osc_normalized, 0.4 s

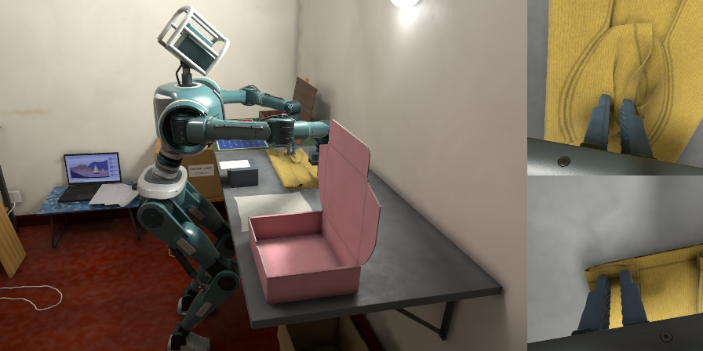R 540 -71 24, 0 -1 -100, -99 -17 0, 12. L 446 231 30, 0 0 -100, -99 -17 0, 12. Base. Camera 262 -1492 666, 3 92 -40, 100 -3 0

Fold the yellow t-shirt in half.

[-0.111, -0.020, 0.000, 0.000, 0.000, 0.000, 0.77, -0.180, -0.033, -0.003, 0.000, 0.000, 0.000, 0.77, 0.000, 0.000, 0.000]
